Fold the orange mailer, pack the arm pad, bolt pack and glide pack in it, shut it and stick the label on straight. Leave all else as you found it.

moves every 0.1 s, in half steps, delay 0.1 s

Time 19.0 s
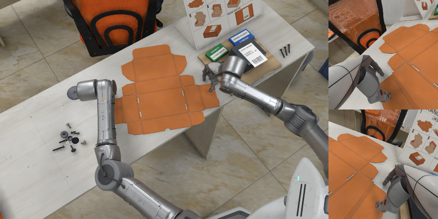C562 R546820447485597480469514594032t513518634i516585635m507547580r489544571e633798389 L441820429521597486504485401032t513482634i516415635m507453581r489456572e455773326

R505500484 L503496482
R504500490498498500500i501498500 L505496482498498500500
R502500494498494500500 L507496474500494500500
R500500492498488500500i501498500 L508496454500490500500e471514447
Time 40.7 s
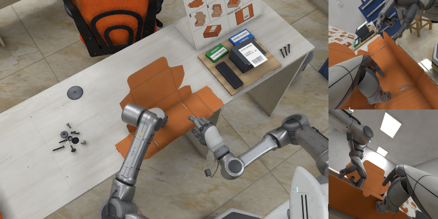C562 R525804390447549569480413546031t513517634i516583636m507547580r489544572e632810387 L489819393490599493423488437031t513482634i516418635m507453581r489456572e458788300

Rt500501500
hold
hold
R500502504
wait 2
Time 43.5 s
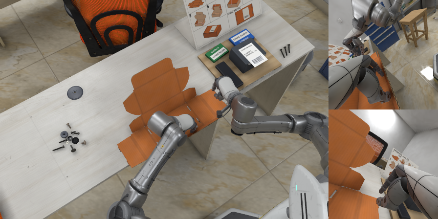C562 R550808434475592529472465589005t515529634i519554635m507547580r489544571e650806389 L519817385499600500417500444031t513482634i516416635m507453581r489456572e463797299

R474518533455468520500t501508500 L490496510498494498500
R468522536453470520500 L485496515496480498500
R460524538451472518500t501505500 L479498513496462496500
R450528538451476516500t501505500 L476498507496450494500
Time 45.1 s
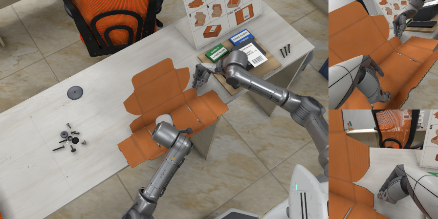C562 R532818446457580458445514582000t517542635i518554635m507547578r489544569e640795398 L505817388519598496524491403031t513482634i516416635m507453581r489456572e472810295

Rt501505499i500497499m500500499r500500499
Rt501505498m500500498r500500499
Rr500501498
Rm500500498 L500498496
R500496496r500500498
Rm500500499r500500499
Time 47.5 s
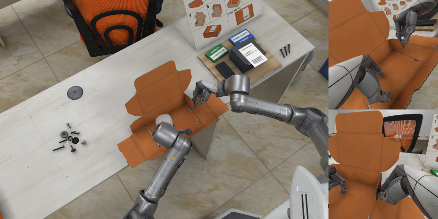C562 R528814420455584469447502585000t517540634i519553635m507547576r489544567e643806390 L504820390518598498522494403029t513482634i516421635m507453581r489456572e473810294

R459508476506500504500t504521492i503483492m500500499r500501499 Li500487501
R457512490506498504500t507533484i505472483m500500497r500501497 Li500486501
R458514502t508536482i507469481m500500497 Li500485501
R464514508502500502500t508537481i507468480m500500497r500501497 Li499485501
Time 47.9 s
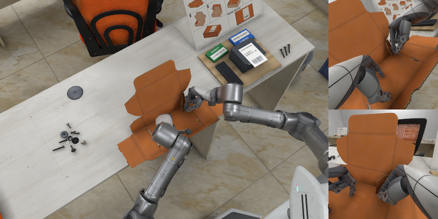C562 R519817416453584472446497584000t517542634i519552634m507547574r489545565e636809388 L504820390518598498522494403029t513482634i517420635m507453581r489456572e473811294

R478508509m500500497r500501497 Li499484501
R510496502500502500500t507533484i507471483m500500497r500501497 Li499483501
R538486496498500498500t505525489i505479489m500500497r500501497 Li499482501
R554484501496500496500t503516493i503487494m500500497r500501497
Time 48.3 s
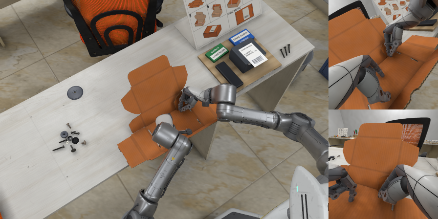C562 R518817417453584473447497584000t517543634i518552634m507547570r489546562e637809388 L504820390518598498522494403030t513482634i516420635m507453581r489456572e473811294

R557484511494500496500t502507497i502496498m500501497 Li500481501
R551490526492500496500t500500499i498501500r500501498 L502518500i500481501
R544496532492500496500i494502500m500501501r500500501 Li500480501
R543500522494502498500m500500503r500499504 Li500479500
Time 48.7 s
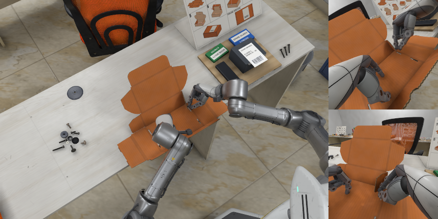C562 R529814420454584469447502585000t517542633i520555635m507548567r489547559e646805390 L504820390518598498522494403030t513482634i516420635m507453581r489456572e473811294

R550504506498504502500m500500504r500498505
R570506495500506506500t501507497i501493497m500499504r500498504 Li500478500
R585508486500508506500t499494500i499504501m500499510r500498509
R583508470500508504500t499496501i499504502 Li500479500
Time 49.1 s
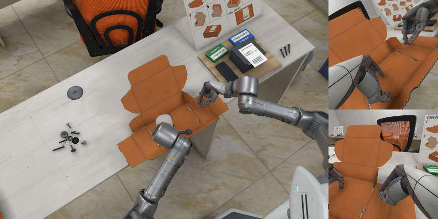C562 R542815421451582470450502587000t517543633i519555635m507547572r489545564e660807385 L505820390518598498522494403031t513482634i516418636m507453581r489456572e473811294

R570506457498506498500t499496501e570504465 Li500478499
R541504468498504496500i500499500e541496482
R512502489t500501500
Ri500498499 Li499483499
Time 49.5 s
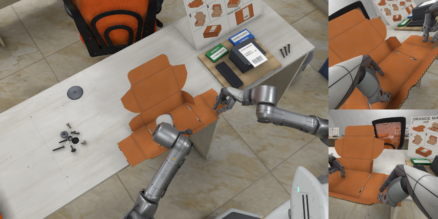C562 R554816415450582472454502589000t517538634i518558636m507547580r489544571e670808380 L505820390518598498522494403033t513482634i516413635m507453581r489456572e473811294

Li499484499
R500500500t500501501i500499500 Li499484500
Rt500502501 Li499485500
Li499486500
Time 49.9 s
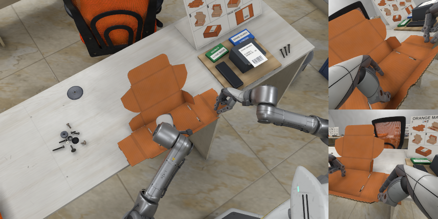C562 R554816415450582472454502589000t517539634i518557636m507547580r489544571e670808380 L505820390518598498522494403033t513482634i516414635m507453581r489456572e473811294

R498502502t501504500
Rt501505500i500499500 Li500487500
R500500500t500505499i500495499
Rt502517493i503481492m500500498r500500498 Li500488500
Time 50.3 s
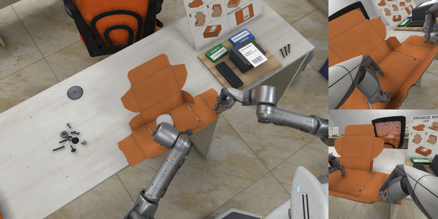C562 R554817415450582472454502589000t517543635i518557636m507547580r489544571e670808380 L505820390518598498522494403033t513482634i516414636m507453581r489456572e473811294

Rt502521491i504476490m500500496r500500497
R513500483498500498500t501505498i501497499r500500497 Li499489500
R538504456496502494500t501503499i500502501m500500497r500500497
R541510440498504492500 Li499489500
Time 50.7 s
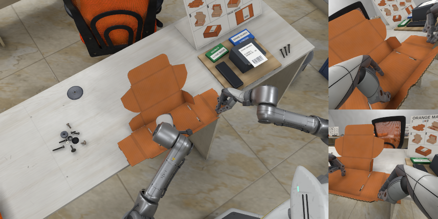C562 R557817412451582471454504589000t517541635i519553635m507547576r489544568e674808378 L505820391518598498522494403033t513482634i516414636m507453581r489456572e473811294

R523520439498502494500m500500501r500500499
R497524448t501505499i501497499m500501500 Li500490500
R474518459m500500499r500501499 Li500491500
R463506476
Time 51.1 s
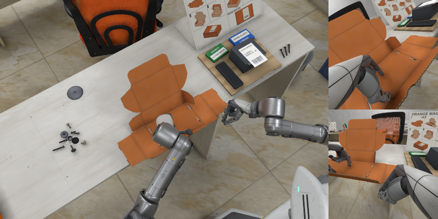C562 R560821400453583471456506589000t517542634i519555636m507547575r489544567e674813372 L505820390518598498522494403033t513482634i516414635m507453581r489456572e473811294

R464494494m500500499 Li500492501
R471486513t501504498
R473480525498500498500r500500499 Li499493501
R474480533498502498500
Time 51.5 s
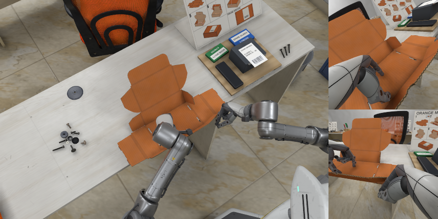C562 R553819400454583470455507589000t517543634i519555636m507547574r489545566e667813377 L505820391518598498522494403033t513482634i516415636m507453581r489456572e473810294

R472482533500502498500
R467484528500502498500
R461486522498502498500i500497499 Li500494500
R457488514498504498500
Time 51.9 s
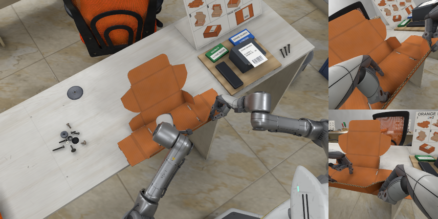C562 R547816407454584470457509590000t517543634i519555636m507547574r489545565e658810383 L505820391518598498522494403033t513482634i516415636m507453581r489456572e473810294

R454488502498504498500 Li500494501
R454492494498504498500t501504499
R453498488496504498500 Li500495501
R457506482494504500500t502510497i501491497
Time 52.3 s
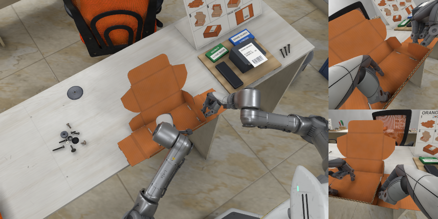C562 R537814408455584469460512591000t517542634i519555636m507547574r489545565e647810386 L505820391518598498522495403032t513482634i516415636m507453581r489456572e473810294

R463510476492504500500t505523490i504477489m500500499
R472514469492504500500t507535482i507465479m500500498r500500499
R482518463t508535481i508464478m500500497r500501497 Li499495500
R490518464498502500500i508465479m500500497 Li499496500
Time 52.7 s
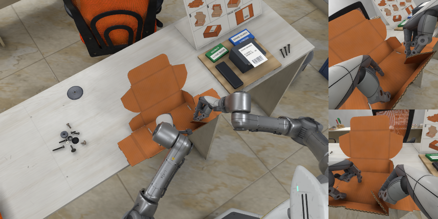C562 R530816402454582466462517591000t518545633i518554635m507547573r489545565e641814383 L505820391518598498522495403032t513482634i516415636m507453581r489456572e473810294

R495514470m500500497r500501497
R500504490t507531484i507468482m500500497r500501497e504500502
R507492516502498500500t505523490i506476488m500500497e511488514 Li500497501
R518484537504496500500t503514494i503485493m500501497r500501497e519480519
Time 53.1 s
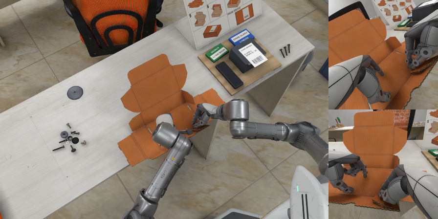C562 R529818398454582466463517591000t518545633i518555635m507547569r489546560e641814383 L505820391518598498522495403032t513482634i516415635m507453581r489456572e473811294

R532478550508496500500t501505497i502494497m500501497
R555480557510492506500t500500499i501499500m500501498r500501499 Li499498501
R573492559515488513500t500499499i499499500m500500502r500499503
R575502554515486519500m500499505r500498504
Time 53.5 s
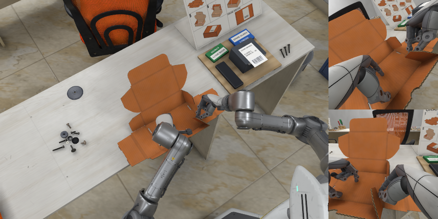C562 R538815409453583469457510590000t517543633i519557636m507549566r489547558e654810384 L505820391518598499522495403032t513482634i516416636m507453581r489456572e473811294

R560506549513486521500i500498499m500499506r500498505
R538506536509490516500t501506498i501495498m500500502r500500502
R515504517t500503499i500500499m500500501r500500501
R502502504500500502500m500500501r500500501 Li500499500
